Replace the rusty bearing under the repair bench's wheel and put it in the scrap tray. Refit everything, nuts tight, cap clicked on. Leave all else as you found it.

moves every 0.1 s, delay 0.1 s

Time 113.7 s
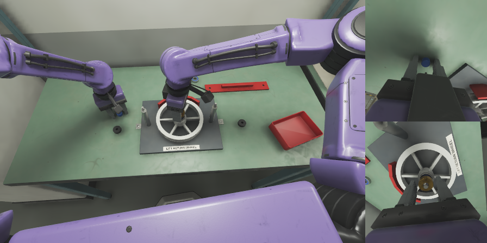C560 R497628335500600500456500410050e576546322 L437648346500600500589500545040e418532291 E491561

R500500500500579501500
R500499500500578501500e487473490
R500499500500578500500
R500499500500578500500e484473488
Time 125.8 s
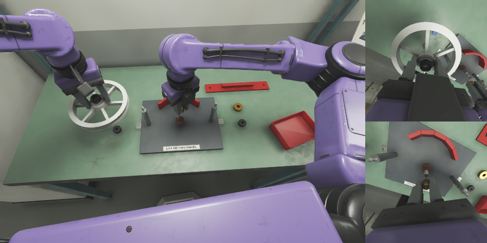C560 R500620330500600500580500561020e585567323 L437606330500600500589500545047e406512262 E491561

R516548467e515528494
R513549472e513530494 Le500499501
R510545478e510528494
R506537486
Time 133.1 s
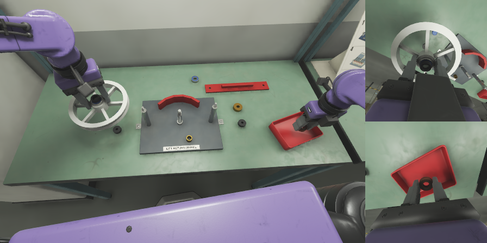C560 R606636327500600500600500509033e634572248 L437606330500600500589500545047e406513262 E491561

R500514500
R500521500
R499523500
R500522500
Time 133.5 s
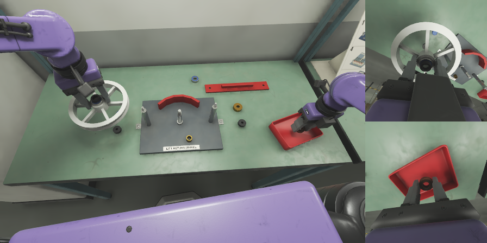C560 R606641327500600500600500509033e634572249 L437606330500600500589500545047e406513262 E491561

R500518500
R500512499
hold
hold
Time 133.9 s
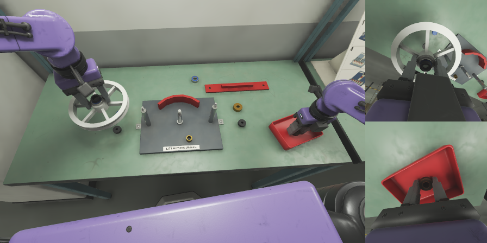C560 R606647327500600500600500509033e634572250 L437606330500600500589500545047e406513262 E491561

hold
R500500500500500500519
hold
hold
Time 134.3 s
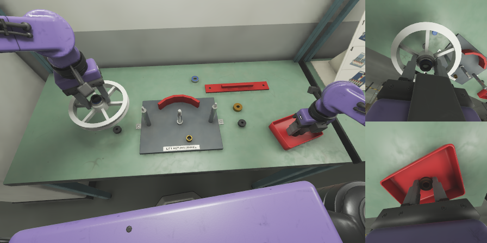C560 R606647327500600500600500509052e634572250 L437606330500600500589500545047e406513262 E491561

hold
R500497500
R500486500
R499472500
R494461504500501500500
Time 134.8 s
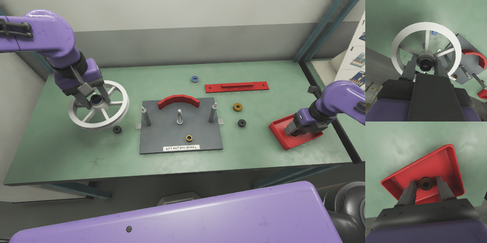C560 R606646327500600500600500509052e634572250 L437606330500600500589500545047e406513262 E491561

R486456510
R470460522500503500500
R454469533500504500500
R441480542500505500500
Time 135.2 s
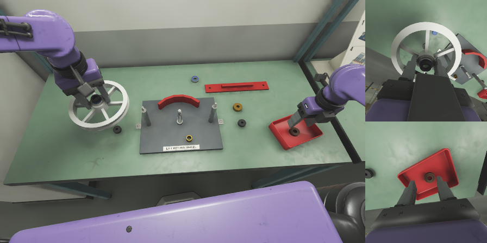C560 R600631332500600500600500507052e634571257 L437606331500600500589500545047e406513263 E491561

R435489547500505500500
R432495549500506500500
R432499549500506500500
R431503549500506500500
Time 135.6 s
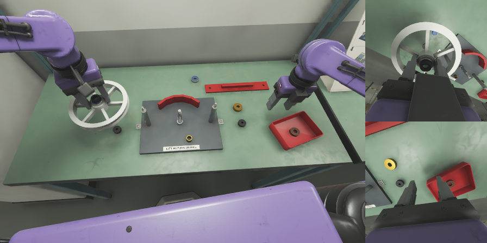C560 R579628346500600500600500501052e628570283 L437606330500600500589500545047e406513262 E491561

R431505549501506500500e459500572
R431508549501507500500e452502567
R431510549501507501500e447504561
R431512549501507501500e441504555
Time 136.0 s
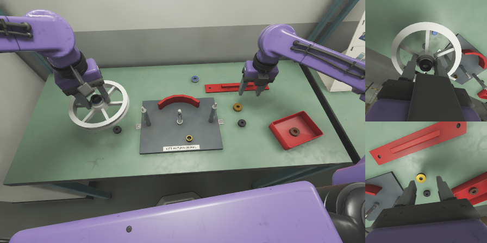C560 R556629362501600499600499494052e613570306 L437606330500600500589500545047e406513262 E491561

R432513549501506501500e436504550
R433515548501506500500e430506544
R435516547501506500500e426509537
R440517543502505500500e427511529
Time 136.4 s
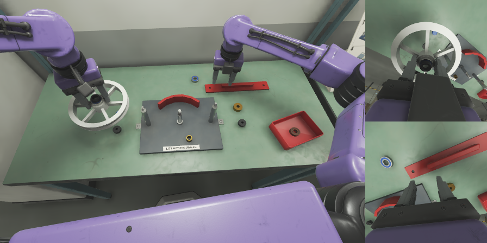C560 R534633378500600499599500486052e590571321 L437606330500600500589500545047e406512262 E491561

R448517538502504500500e431513520
R459518530
R470517523501502500500
R483512515
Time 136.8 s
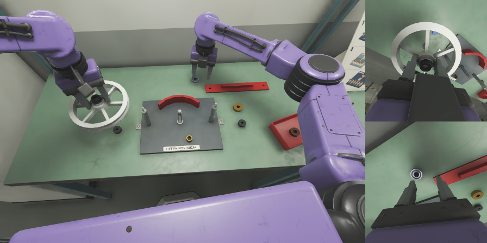C560 R517639390500600499598499482052e569576327 L437607330500600500589500545047e406513262 E491561

R492506508
hold
R501501501
hold
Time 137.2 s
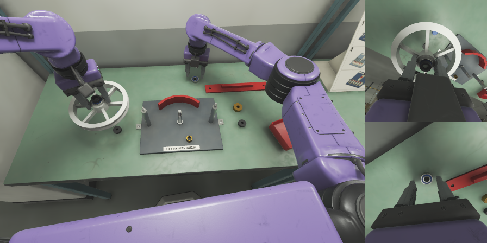C560 R513642392500600499598499481052e564577327 L437607330500600500589500545047e406513263 E491561

hold
hold
R501506500
R501512499
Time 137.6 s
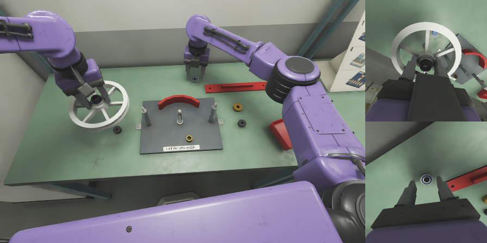C560 R513642393500600500598500481052e564577327 L437607330500600500589500545047e406513263 E491561

R501516499
R501515500
R501512500
R501508500
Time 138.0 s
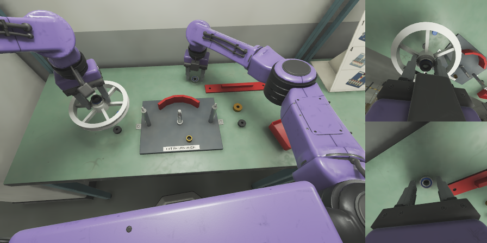C560 R514647393500600500598500481052e564579327 L437607330500600500589500545047e406513262 E491561

hold
R500502500501500501460
R500501500500500500460
R500500500500500500465
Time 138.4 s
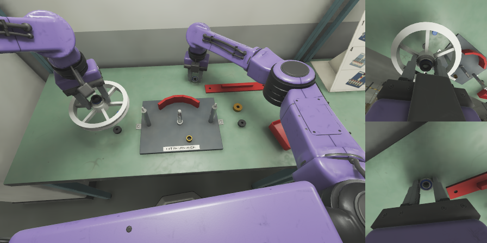C560 R514648393500600500598500481034e564579327 L437607330500600500589500545047e406513263 E491561

hold
R500498499
R499489495
R497478488
